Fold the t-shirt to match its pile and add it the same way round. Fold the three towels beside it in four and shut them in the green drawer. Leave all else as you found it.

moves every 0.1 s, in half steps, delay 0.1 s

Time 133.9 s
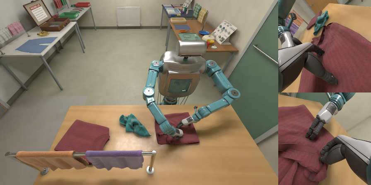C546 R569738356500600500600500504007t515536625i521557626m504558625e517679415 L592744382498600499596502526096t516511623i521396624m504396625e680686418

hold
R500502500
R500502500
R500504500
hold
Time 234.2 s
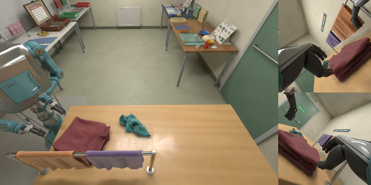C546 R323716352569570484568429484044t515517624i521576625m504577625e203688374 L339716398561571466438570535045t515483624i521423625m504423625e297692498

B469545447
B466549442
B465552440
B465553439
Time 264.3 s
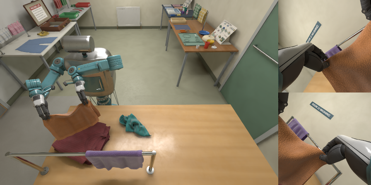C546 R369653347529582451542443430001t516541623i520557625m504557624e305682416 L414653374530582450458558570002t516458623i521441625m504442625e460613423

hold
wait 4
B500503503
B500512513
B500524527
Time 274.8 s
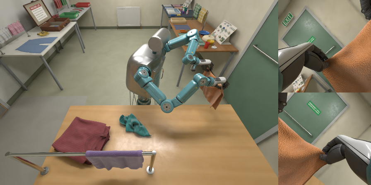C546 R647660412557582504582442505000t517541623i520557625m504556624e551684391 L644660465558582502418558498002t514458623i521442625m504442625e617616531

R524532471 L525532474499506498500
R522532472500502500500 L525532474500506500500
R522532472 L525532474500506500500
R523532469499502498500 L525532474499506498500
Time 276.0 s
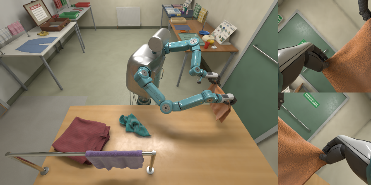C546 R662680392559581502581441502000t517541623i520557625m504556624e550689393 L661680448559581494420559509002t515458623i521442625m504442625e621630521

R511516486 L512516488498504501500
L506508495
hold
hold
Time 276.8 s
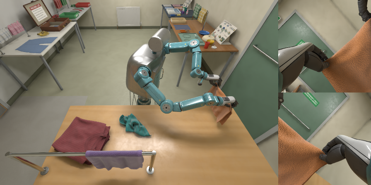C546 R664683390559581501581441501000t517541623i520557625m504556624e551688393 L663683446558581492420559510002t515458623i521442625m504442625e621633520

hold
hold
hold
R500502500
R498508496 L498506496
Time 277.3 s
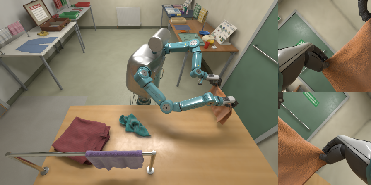C546 R664683390559581501581441501000t517541623i520557625m504556624e551688393 L663683446558581492420559510002t515458623i521442625m504442625e621633520

R497514490 L498514492
R496522487 L496522491501502497500e504522494
R493528486499502498500 L493528490501504497500e508536494
R488530488 L488532490499504498500
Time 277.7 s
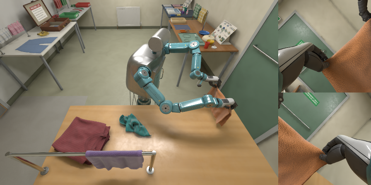C546 R663687388559581501581441501000t517541623i520557625m504556624e550689393 L662687444559580492420560511002t515458623i521442625m504442625e621635519

R484530490501500497500 L485530492499504498500
R479526494 L478526495500504496500
R472528498500500496500 L473526500
R469526500 L469526500498500496500
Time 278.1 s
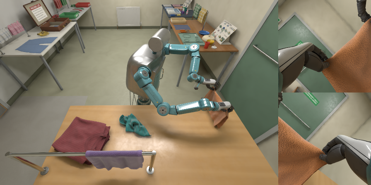C546 R659693386561579501579439501000t517541623i520557625m504556624e545694392 L658693443560579490422561513002t515458623i521442625m504442625e622641517

R467524501 L467526501
R464522500501500497500 L464524500501502497500
R462522501500498496500 L462522501501502497500e491508482
R464524500 L462524501498500496500e490510480
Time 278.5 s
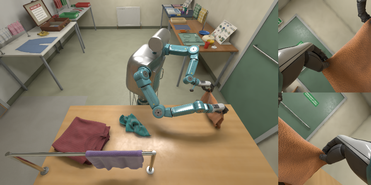C546 R652698386563578501578437501000t517541623i520557625m504556624e537700391 L651698443562578490423563513002t515458623i521442625m504442625e621644514

R466524499501500497500 L466524499498500496500
R469528500501500497500 L469526500501502497500
R469528500 L469526500501502497500
R470528499499500498500 L470528499e497532490
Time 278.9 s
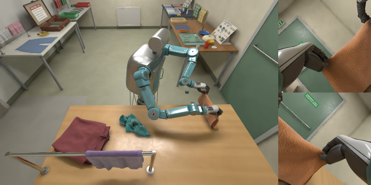C546 R645704386564577501577436501000t517541623i520557625m504556624e528705390 L644704443564576489425565514002t515458622i521442625m504442625e620647510

R471528501501500497500 L471528501499500498500e499542494
R471528501501500497500 L473530500499502498500e497546495
R471530501499500498500 L470528499498502496500e496548495
R473530500499500498500 L470530499500502496500e496550497
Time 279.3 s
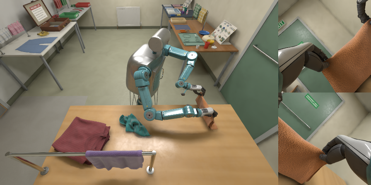C546 R637711386566575501575434501000t517541623i520557625m504556624e518708390 L637711442565575487426566514002t515458622i521442625m504442625e619658508

R472530498501500497500 L473530500e495550498
R473530500501500497500 L476530501499502498500e494550501
R473530500 L473530500e491550500
R473530500499500498500 L473532500499502498500e488550499
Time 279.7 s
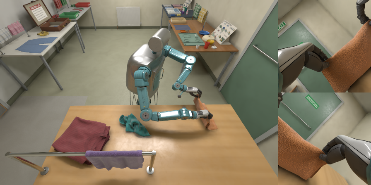C546 R631717386567574501574433501000t517541623i520557625m504556624e511711390 L631717442566574486428567515001t515458622i521442625m504442625e617669508

R473530500500500496500 L473530500e487548500
R473532500 L473530500501502497500e485548501
R473532500 L473532500498502496500e484554503
R475530499 L473532500498502496500e479574517
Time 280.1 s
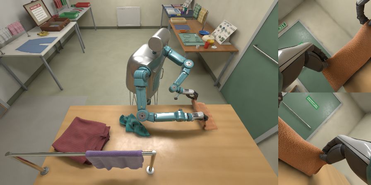C546 R626724386569573501573431501000t517541623i520557625m504556624e504711390 L625724442567573485429569516001t515458622i521442625m504442625e614680509

R475532499499500498500 L475532499e476580523
R473532500 L476532501499502498500e473566518
R473532500501500497500 L476532501e475550512
R475532499 L474532502499502498500e473544509
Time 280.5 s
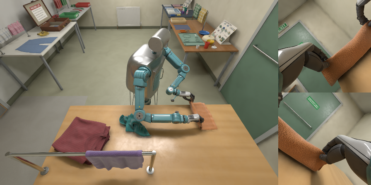C546 R620730386570572501572430501000t517541623i520557625m504556624e498710389 L620731442568572484430570516001t515458622i521442625m504442625e608694512

R473532500 L473532500499502498500e472542507
R473530500499500498500 L473530500501502497500e470540508
R471528501 L471528501499502498500e470538508
R471528501 L470528499499502498500e469536509
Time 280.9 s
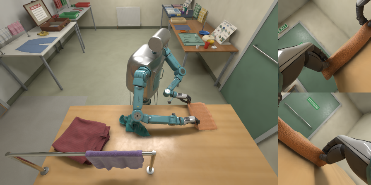C546 R614737386571571500571429501000t517541623i520557625m504556624e493707386 L614737442569571483431571517001t515458622i521442625m504442625e602703514

R471526501 L470526499e469534509
R473524500 L471524501500502500500e469532509
R473522500 L473520500500504500500e469530510
R478516500 L479516499e476524510
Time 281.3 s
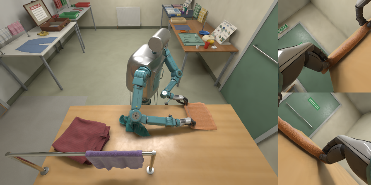C546 R609742386571571501571429501000t517541623i520557625m504556624e490705385 L608742442569571482432571518001t515458622i521442625m504442625e597709515

R485510501 L485512501e483516506
R494506501 Le490508503
L497502499
hold
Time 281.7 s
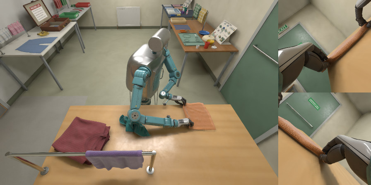C546 R606744386570571501571430501000t517541623i520557625m504556624e488703384 L606744442568571482432571518001t515458622i521442625m504442625e593712516

L500500500
hold
R498500501 L499500503
R495500504 L496500506e498508510
R492500511500498500500 L494500510500502500500e497512517
R492498515 L492498515500504500500e497512521
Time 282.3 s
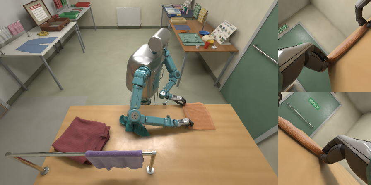C546 R606744387570571501571430501000t517541623i520557625m504556624e487703385 L605744443568571481432571518001t515458622i521442625m504442625e592714518

R491498513 L491500518e497512521
R490500516 L488500517500502500500e496512520
R491500513 L491500513500502500500e496512520
R493500512 L492500511500502500500e495512518
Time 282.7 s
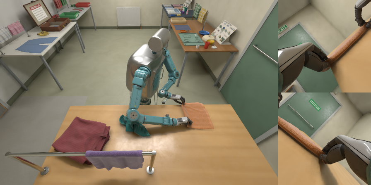C546 R603744390570571501571430501000t517541623i520557625m504556624e484705387 L603744446568571480432571520001t515458622i521442625m504442625e592716523

R495500509 L495500509500502500500e497508512
Le499502507
L500500500
hold
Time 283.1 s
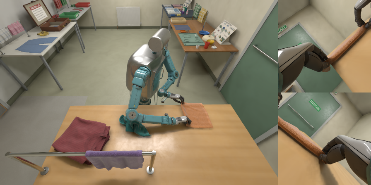C546 R603744391570571501571430501000t517541623i520557625m504556624e483706388 L602744448567571479432571521001t515458622i521442625m504442625e591717524

hold
hold
hold
hold
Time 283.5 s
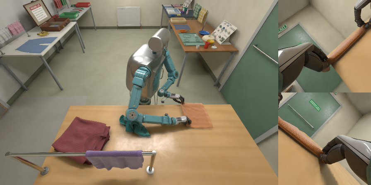C546 R603744391570571501571430501000t517541623i520557625m504556624e483706388 L602744448567571479432571521001t515458622i521442625m504442625e591717524

hold
hold
hold
hold
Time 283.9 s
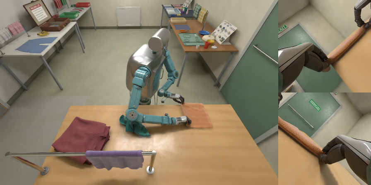C546 R603744391570571501571430501000t517541623i520557625m504556624e483706388 L602744448567571479432571521001t515458622i521442625m504442625e591717524

Rt500513495i500489496 L500498500t502488495m500506497
R500498500t499505498i500494498m500500499 L499496498t501495499i499507498m500503499e492508506
R498496501t498494501i501502500m500505501 L497496499501500502500t500507501i500499500m500497500e488510508
R496494500t498492501i501503500 L496496500t500509502i500498500e488510508
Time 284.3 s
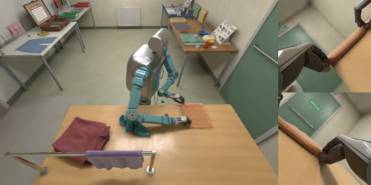C546 R603744391570571501571430501001t517541623i520557625m504556624e483706388 L602743447567571479432571521002t515458623i521442625m504442625e590718525

R494492501499500503500t498486501i501510500m500510501 L493494499502500504500t500515502i500491500m500491500e489508505
R494492501500500504500t499492501i500505500m500503501 L493492499503500505500t500508501i500496500m500498500e489508505
R492492502501500506500t499492500i500507500m500506500 L491490500501500506500t500508500i500493500m500494500e489508505
R491492500501500506500t500498500i500502500m500502500 L491492500501500506500t500501500i500499500m500499500e487508506
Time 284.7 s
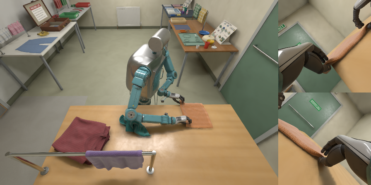C546 R601742391569573501573431501020t515529624i521565625m504564625e481707390 L600742447565574480430568522021t515472625i521436625m504436625e587720526

R490494498500500504500t500494500i500506500m500507500 L491494500501500506500t500505500i500494500m500493500e487508504
R493494499499500503500 L493496499503500505500t500505500i500495500e487506504
R496498500499500503500 Lt500504500
L500498500
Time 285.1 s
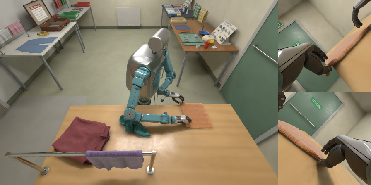C546 R600741391566575501575434501030t515524624i521569625m504570625e479708392 L599741447562576481427565523030t515476625i521431625m504430625e585721527

L500500500
hold
hold
B495498500
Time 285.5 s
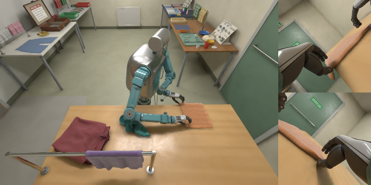C546 R599741391566575501575434501033t515523624i521571625m504571625e479708392 L599741447562576481427564523034t515477625i521429625m504429625e585721527

B484495500
B473492500
B470491500
B479493500
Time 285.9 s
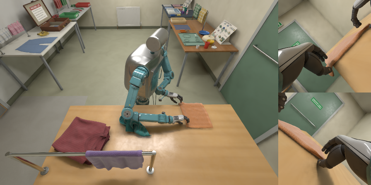C546 R593741392566575501575434501033t515523624i521571625m504571625e473708393 L592741448562577481427564523034t515477625i521429625m504429625e578721528

hold
hold
hold
hold
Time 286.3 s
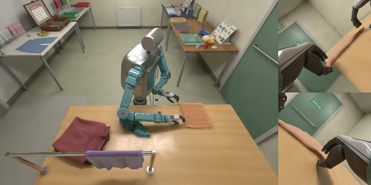C546 R587741393566575501575434501033t515523624i521571625m504571625e467708394 L587741449562577482427564523034t515477625i521429625m504429625e573721528

hold
hold
R505486506499502498500t500499500i500502500m500501500 L507488501499502498500t500502500i500499500m500499500e500504509
R509472513501506497500t500497500i500503500m500503500 L513472505498506496500i500498500m500498500e499506521
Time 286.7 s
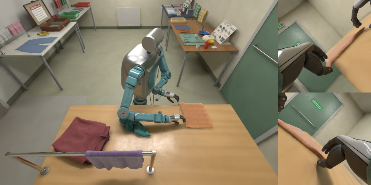C546 R588741393566575501575434501033t515523624i521571625m504571625e467710396 L587740449562576481427565523034t515477625i521429625m504429625e573722529

R512460521500510496500i500503500 L522458509497508495500t500503500i500497500m500497500e500508531
R515452526499512494500t500497500i500502500 L530452512496508493500i500498500m500498500e511504532
R516454532499514494500t500496500i500503500m500503500 L536456514496510491500t501504500i500496500m500496500
R517460539500514491500 L541460516495512489500t501502500i500498500m500498500
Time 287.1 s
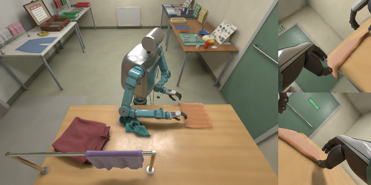C546 R590733397568573497573432497039t515520624i521574625m504574625e469719409 L591733450563574477430567525039t515480625i521426625m504426625e574723534

R518470545499514489500t500496500i500504500m500504500 L545470523496512491500t500504500i500496500m500496500
R516478550497514490500i500502500m500502500 L544478527496512491500t500502500i500499500m500498500
R517484556497512490500t501497500i500503500m500503500e523522593 L545486533495512489500t500504500i500497500m500497500
R516488564497512490500e518512591 L546488540495512489500t500502500
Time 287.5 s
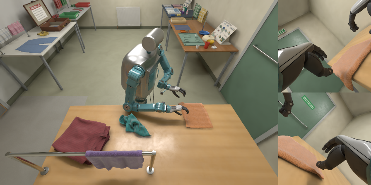C546 R594726406572568489567427490046t515516624i521578625m504578625e475729430 L600725455566569469438573529046t515483625i521423625m504423625e583720544

R516490568497512490500t500497500i500503500m500503500 L547490546496512491500t500503500i500497500m500497500
R513490567497512490500t500498500e514498598 L545492547494510492500e536466574
R508496543499508494500e501498544 L528496531496506495500t500502500
R503498516e491500482 L510498511499502498500
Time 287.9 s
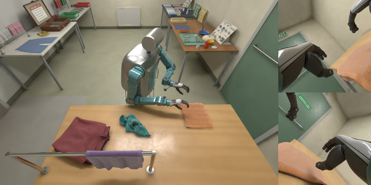C546 R597723421576562480560422485052t515513624i521580625m504581625e479730452 L611723465567562460446579531052t515486625i521420625m504419625e592713561

Re488502452 L501500497
Re488500448
Re490498447
Re492498446
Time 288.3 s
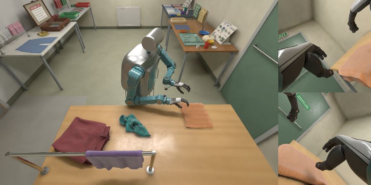C546 R597723422576562480560421485053t515513624i521581625m504581625e477730442 L612723465567562460447579531053t515487625i521420625m504419625e592712561

Re492496444
Re494492438
Re496488433
Re501486428
